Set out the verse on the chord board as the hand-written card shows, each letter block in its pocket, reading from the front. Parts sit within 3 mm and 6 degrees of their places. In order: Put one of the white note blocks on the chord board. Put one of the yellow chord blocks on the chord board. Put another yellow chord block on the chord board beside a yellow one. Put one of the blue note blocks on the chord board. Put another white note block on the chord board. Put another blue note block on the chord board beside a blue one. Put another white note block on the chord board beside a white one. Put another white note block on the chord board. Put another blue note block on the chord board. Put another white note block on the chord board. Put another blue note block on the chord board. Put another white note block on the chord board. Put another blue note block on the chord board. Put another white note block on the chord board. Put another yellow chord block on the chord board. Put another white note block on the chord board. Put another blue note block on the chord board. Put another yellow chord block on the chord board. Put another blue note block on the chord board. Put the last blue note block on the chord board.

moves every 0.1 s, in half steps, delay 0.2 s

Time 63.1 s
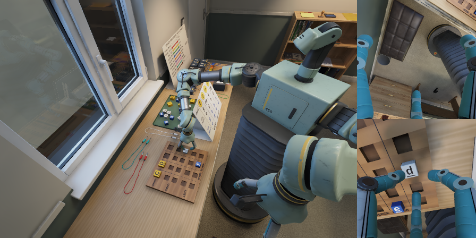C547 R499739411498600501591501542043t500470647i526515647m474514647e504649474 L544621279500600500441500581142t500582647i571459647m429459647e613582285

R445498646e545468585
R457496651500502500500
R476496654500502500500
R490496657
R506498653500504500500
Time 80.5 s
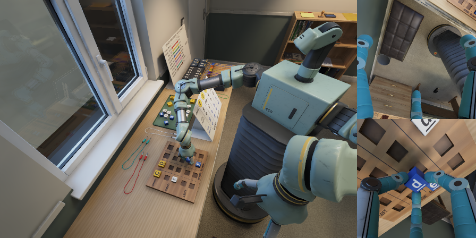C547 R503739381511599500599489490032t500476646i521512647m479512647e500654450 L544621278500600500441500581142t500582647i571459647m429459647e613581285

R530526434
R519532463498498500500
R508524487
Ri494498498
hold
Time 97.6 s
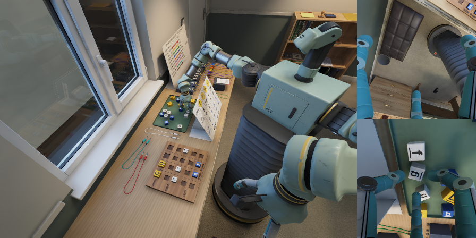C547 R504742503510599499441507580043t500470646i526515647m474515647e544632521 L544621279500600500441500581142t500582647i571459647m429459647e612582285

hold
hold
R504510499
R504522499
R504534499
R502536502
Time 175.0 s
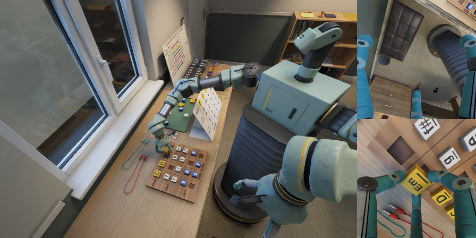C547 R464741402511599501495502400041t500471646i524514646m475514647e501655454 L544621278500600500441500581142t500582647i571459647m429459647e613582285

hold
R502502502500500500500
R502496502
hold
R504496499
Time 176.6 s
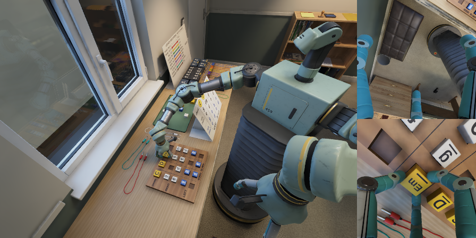C547 R464747399507600503492504400041t500471646i524514646m475514647e501660447 L544621278500600500441500581142t500582647i571459647m429459647e613582285

hold
hold
hold
hold
R502496502
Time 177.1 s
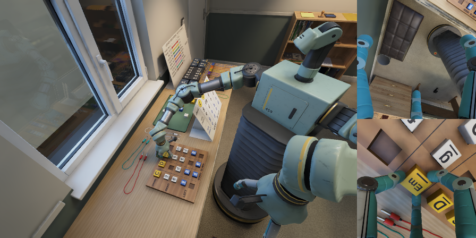C547 R464748399507600503492504400041t500471646i524514647m475514647e501660447 L544621278500600500441500581142t500582647i571459647m429459647e613582285

R503496504
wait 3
R504498501t500503499i497498499m504498499
Rt500501500i499500500m501500500
R504500499t500499500i501501500m499501500
Rt500497500i502501500m498501500
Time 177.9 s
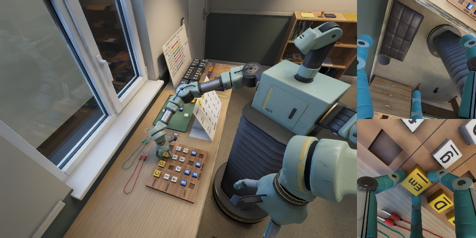C547 R464748399507600503492504400042t500471646i524514647m475515647e502660447 L544621278500600500441500581142t500582647i571459647m429459647e613582285

R504496499t500496500i504502500m497501500
R502488500t500496500m497501500
R502474502t500498500i503502500
R503460506t500499500i502501500
R502450534
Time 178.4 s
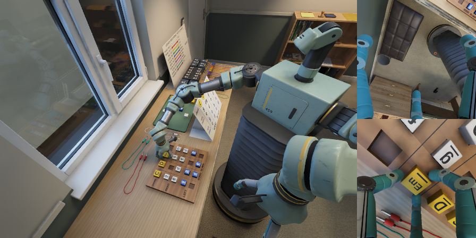C547 R464748399508600503492504400049t500467646i528516647m471516647e502660447 L544621278500600500441500581142t500582647i571459647m429459647e613582285

R503452566500500502500
R502464609
R504478637498500502500
R502488655498498502500
R503494661499498504500
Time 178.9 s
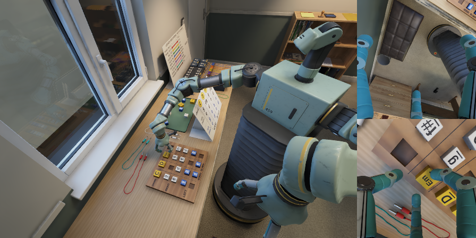C547 R464740408507600503492504400052t500466646i530517647m470517647e501654459 L544621278500600500441500581142t500582647i571459647m429459647e613582285

R501496661
R503498661499498504500
R503496661
R503496661
R503496663498500502500
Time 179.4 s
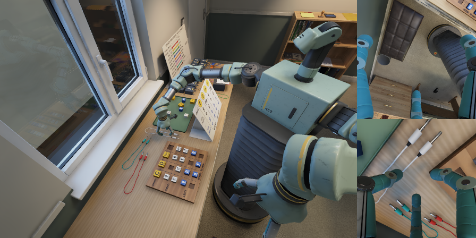C547 R464739443504600502493503400052t500466646i530517647m470517647e509649484 L544621279500600500441500581142t500582647i571459647m429459647e613582285

R503498661499498504500
R503498657
R502498649499498504500
R501500633
R503504611501500504500
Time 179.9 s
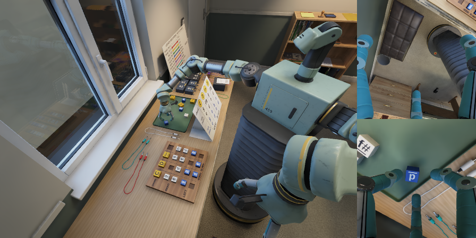C547 R465739478502600501494501400052t500466646i530517647m470517647e520643501 L544621279500600500441500581142t500582647i571459647m429459647e612582285

R503512580
R503516554
R504514528
R504506512
hold
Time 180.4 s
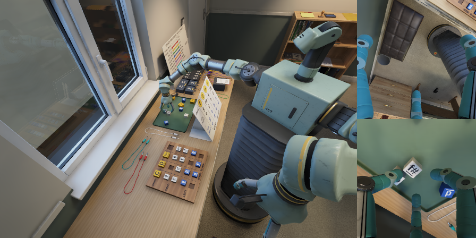C547 R465741501500600501494501400052t500466646i530517647m470517647e523642505 L544621279500600500441500581142t500582647i571459647m429459647e612582285

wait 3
R502496498
hold
R501496496
hold
hold
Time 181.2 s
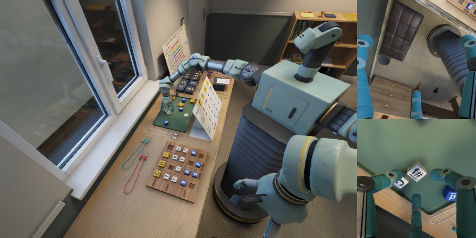C547 R465742502500600501494501400052t500466646i530517647m470517647e523643504 L544621279500600500441500581142t500582647i571459647m429459647e612582285

R504496499
hold
R504498499t500504500i496498500m504498500
R504508501498498500500t500503500i495497499m505498499
R504522501i497498500m503498500
R502532502t500503500i496498499m504498499
R502538500t500506499i493496498m508496498
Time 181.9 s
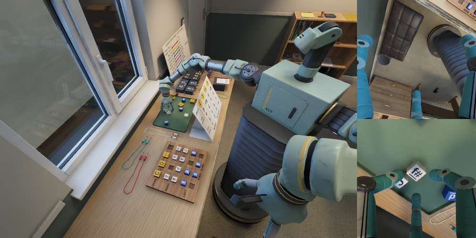C547 R465743502500600501494501400047t500469646i527516647m473516647e523643504 L544621279500600500441500581142t500582647i571459647m429459647e612582285

R502534498t500501500i501500500m500501500
R504526499m498501500
R504514499i504502501m496502501
hold
Rt500499500
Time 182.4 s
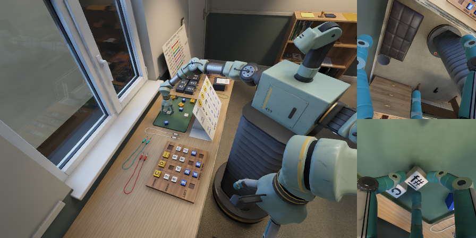C547 R464750502500600500495500400040t500472646i524514646m476514646e521649501 L544621279500600500441500581142t500582647i571459647m429459647e612582285

hold
hold
R504498497t500505500i496498500m504498500
R502498498t500504500
Rt500504500i496498500m504497500
R502498500t500504500i496498500m504497500
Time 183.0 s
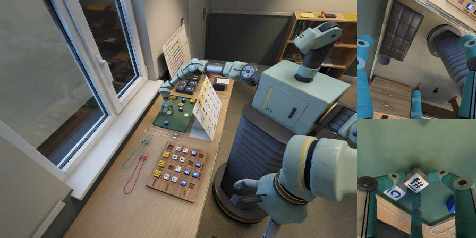C547 R465751502500600500495500400040t500472646i524514646m476514647e521649501 L544621279500600500441500581142t500582647i571459647m429459647e612582285

R504498499t500504500i496498500m504497500
R504496499t500501500i499500500m501500500
R504478499t500503499i496497498m505497498
R504458497500498500500t500505498i493496497m508496496
R506436481500490500500
R507428459500476500500t500506498m508495497
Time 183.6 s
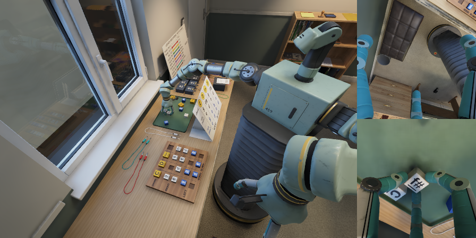C547 R465751502500600500495500400033t500475647i521512647m479512647e521649501 L544621279500600500441500581142t500582647i571459647m429459647e612582285

R512440420500448500500i492497497
R513460387500422500500
R514480365500404500500
R514490359500398500500e471510467
R514494359500396500500e462514457
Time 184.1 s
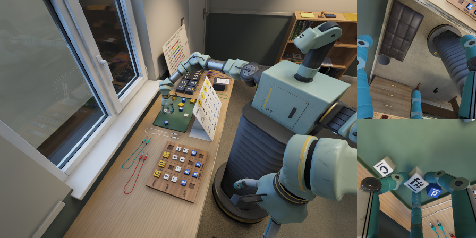C547 R466739491500600500521500402032t500476647i521512646m479512647e523641505 L545621279500600500441500581142t500582647i571459647m429459647e612582285

R514496359500394500500
R516496359500394500500
R516496359498396500500
R516496359500396498500
R516498359500396498500
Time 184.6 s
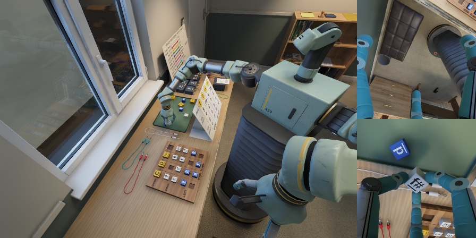C547 R468739460500600501584500446032t500476647i521512646m479512647e517644497 L544621278500600500441500581142t500582647i571459647m429459647e612582285

R515496357500396500500
R516496359498396500500
R516496359498396502500
R516496359500396500500
R516496361500396502500
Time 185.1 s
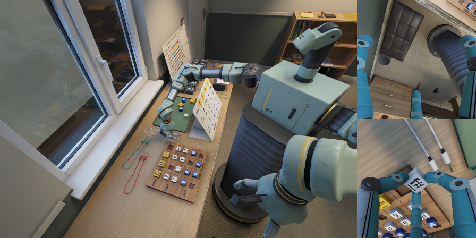C547 R470739429501600500598499521032t500476647i521512646m479512647e507648481 L544621278500600500441500581142t500582647i571459647m429459647e612582285

R516496359500396500500
R516498361500396500500
R514500363500400500500
R514508379500412502500
R513516397498430502500
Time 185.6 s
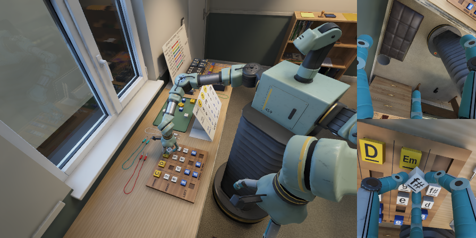C547 R472739399500600501555499584032t500476647i521512646m479512647e500650457 L544621278500600500441500581142t500582647i571459647m429459647e612582285

R509526432498456500500
R505530461
R504522485500494500500
hold
R502500502
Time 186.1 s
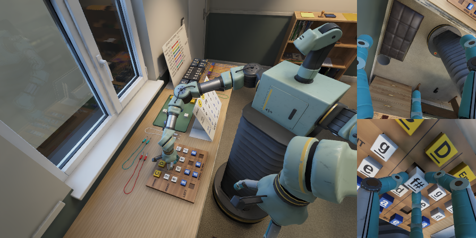C547 R474743378500600500510500600032t500476647i521512646m479512647e499653437 L545621278500600500441500581142t500582647i571459647m429459647e613582285

R502498502
hold
hold
hold
R502496502
hold
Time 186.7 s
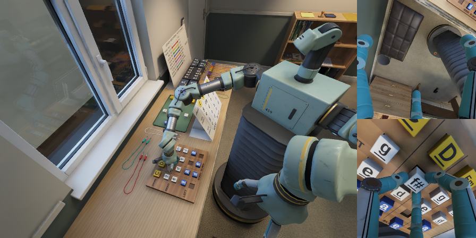C547 R474745378500600500510500600032t500476647i521512646m479512647e499655436 L544621278500600500441500581142t500582647i571459647m429459647e613582285

hold
R503500504498498500500
R501506504496498499500t500506498i494496498
R503510506
R503510504
R503508504
R502508502
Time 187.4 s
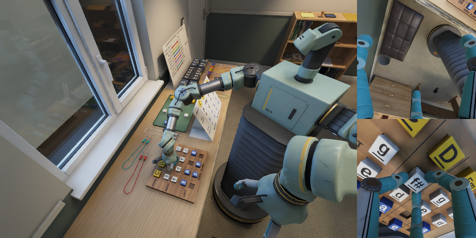C547 R474746378501600499509501600032t500476647i521512646m479512647e500655437 L544621278500600500441500581142t500582647i571459647m429459647e613582285

hold
R502502500
hold
Ri493498498
hold
Rt500504498i495498498m506497497
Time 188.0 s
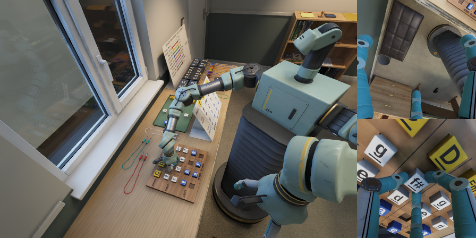C547 R474748378501600499509501600032t500476647i521512646m479512647e500657437 L544621278500600500441500581142t500582647i571459647m429459647e613582285

R502498502t500501499i498499499m502499499
Rt500499500i501500500m499500500
R502500502t500498500i502501500m498501500
Rt500497500i503501500m497501500
R504496499t500496500i504502500m497502500
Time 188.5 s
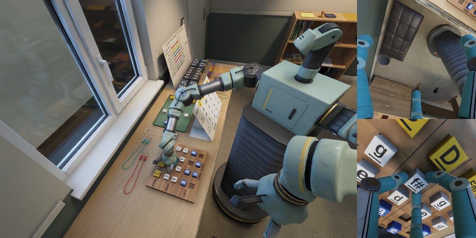C547 R474748378501600499509501600033t500475646i521512647m478512647e500657437 L544621278500600500441500581142t500582647i571459647m429459647e613582285

R504490499m497502500
R504476501
R503462506t500499500i501501500
R506450529
R510450559
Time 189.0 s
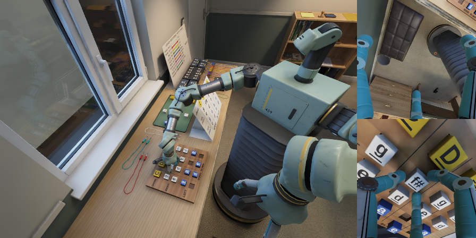C547 R474747378501600499509501600042t500471647i525514647m474515647e500656437 L544621278500600500441500581142t500582647i571459647m429459647e613582285

R515460599e494462590
R521474626
R521488646500498500500
R524494654
R525498656502498500500
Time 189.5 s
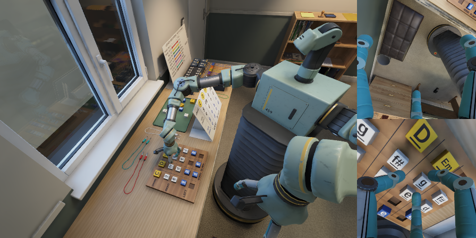C547 R476739392500600499509501600043t500470646i526515647m474515647e499648453 L544621278500600500441500581142t500582647i571459647m429459647e613582285

R524498654
R524498654
R524498654
R524496654502498500500
R524496654
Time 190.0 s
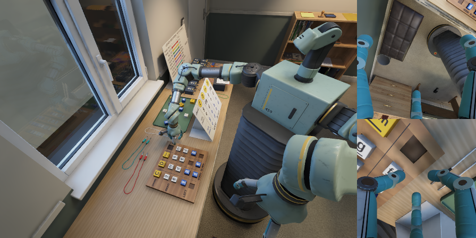C547 R481739425500600499508501600043t500470646i526515647m474515647e507644482 L544621279500600500441500581142t500582647i571459647m429459647e612582285

R524496654
R524498654
R524498654500498500500
R522496652
R522496654
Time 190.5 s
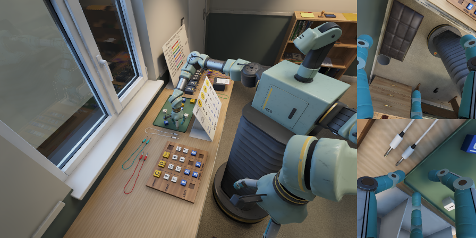C547 R486739459500600500507500600043t500470646i526515647m474515647e522638504 L544621279500600500441500581142t500582647i571459647m429459647e612582285

R524496654
R524496654
R524496654502498500500e551482534 Le494502503
R522496654
R522498652
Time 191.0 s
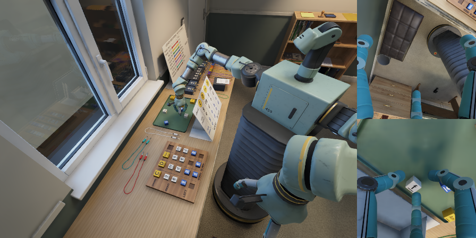C547 R491739493500600499506501600043t500470646i526515647m474515647e537631517 L544621279500600500441500581142t500582647i571459647m429459647e612582285

R524498648
R523498640
R518502623
R516506603500498502500
R512514573
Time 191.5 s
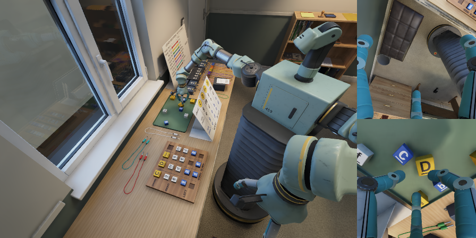C547 R496739525501600500505500600043t500470646i526515647m474515647e545629522 L544621279500600500441500581142t500582647i571459647m429459647e612582285

R509516549
R505512526
hold
hold
hold
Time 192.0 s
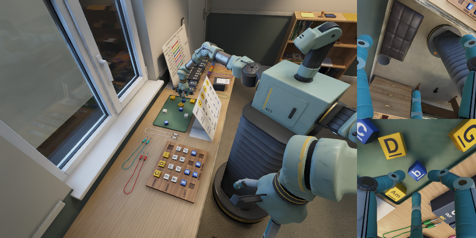C547 R498742542500600500504500600043t500470646i526515647m474515647e543632521 L544621279500600500441500581142t500582647i571459647m429459647e612582285

hold
hold
hold
R504496497
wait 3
R502508498
R502522498e465512480
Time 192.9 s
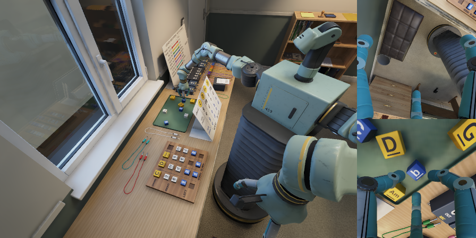C547 R498742542500600500504500600043t500470646i526515647m474515647e543632521 L544621279500600500441500581142t500582647i571459647m429459647e612582285

R502534498e452518470
R504538499
R504534499
R502526500502500500500
R502514500
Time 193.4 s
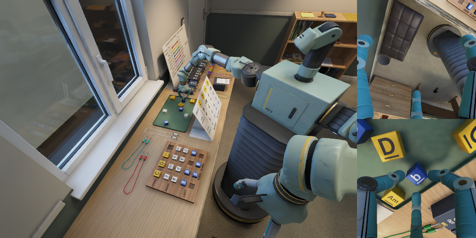C547 R498747541500600500504500600043t500470646i526515647m474515647e537635517 L544621279500600500441500581142t500582647i571459647m429459647e612582285

hold
R504498499500500500500
hold
hold
hold
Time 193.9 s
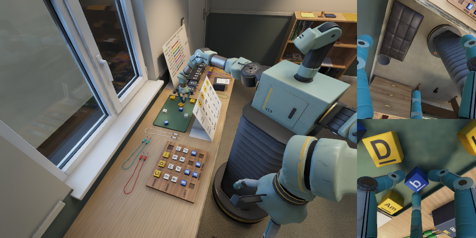C547 R498751541500600500504499600043t500470646i526515647m474515647e533637514 L544621279500600500441500581142t500582647i571459647m429459647e612582285

Rt500504500i496498500m504498500
R502498500t500505500i495497500m505497500
hold
Rt500505500i495497500m505497500
R504498499t500505500i495497500m502499500
R504496499t500502499i497498498m504498498
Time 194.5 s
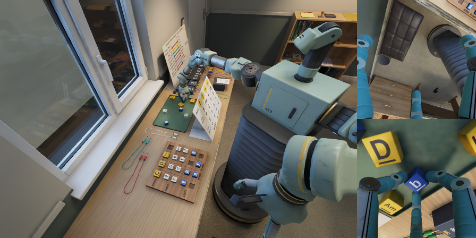C547 R498752542501600500504500600035t500475647i522513647m478513647e533638513 L544621279500600500441500581142t500582647i571459647m429459647e612582285

R504480499t500505497i493496496m508496496
R503458496m508495496e529472524
R502438482500502500500t500505498m507496497e545456534 Le494498501
R496428458500508500500e547448532 Le494498503
R490438421500520500500i493497498
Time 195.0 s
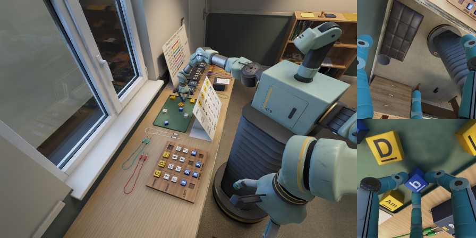C547 R498748541501600500504500600032t500476646i521511646m479512646e535636515 L544621279500600500442500581142t500582647i571459647m429459647e612582285

R481456386500532500500
R475476358500540500500
R474490346500546500500
R473496344500548502500
R475498344500550502500
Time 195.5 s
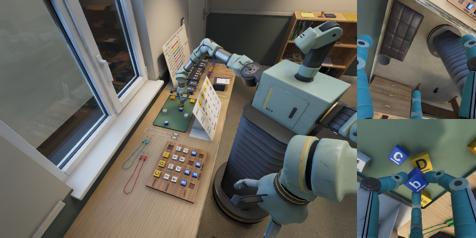C547 R494738521501600500523500597032t500476646i521511646m479512646e541627520 L545621278500600500441500581142t500582647i571459647m429459647e612581285

R475496344500548502500
R477496344500548500500
R477496344498548500500
R477496344498548500500
R479496343500550500500
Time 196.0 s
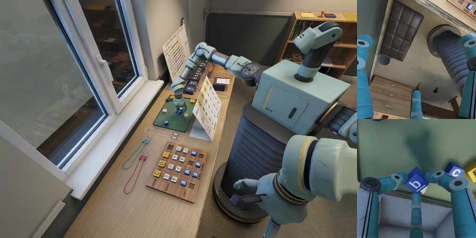C547 R488738487500600500555499583032t500476646i521511646m479512646e534631515 L544621279500600500441500581142t500582647i571459647m429459647e612581285

R485496343500550500500
R497496343500550500500
R508496344500548502500
R524498346500548500500
R534496346500548502500e444544409
